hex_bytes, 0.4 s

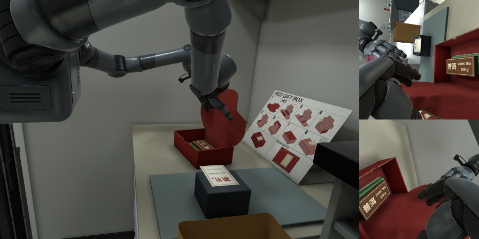R 150 195 803, 50 80 33, -48 -6 87, 96, tips 17 -13 122, 29 106 123, 6 107 124, -18 107 121. L 136 194 1046, 63 75 -19, 25 4 97, 96, tips 17 13 122, 29 -106 123, 6 -107 125, -18 -107 121. Base. Camera 1275, 1 27 96, 100 -5 0

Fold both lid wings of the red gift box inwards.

5A57F19D44F57594390008008008008008008008008008008008008007FD8028028008008000078008008008008008008008008008008008008018007FD
